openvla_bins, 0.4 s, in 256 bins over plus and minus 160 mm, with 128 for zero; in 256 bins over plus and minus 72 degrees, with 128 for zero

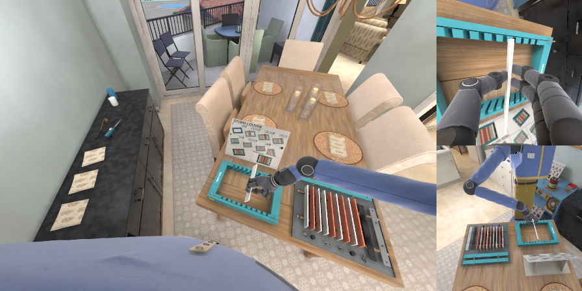R 197 259 872, -46 46 76, -82 -55 -16, 1, tips 0 -12 176, 15 11 178, -15 11 178. Base. Camera 975, -1 -65 -76

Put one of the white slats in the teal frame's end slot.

65 116 146 132 119 135 0 128 128 128 128 128 128 128 128 128 128 128 128
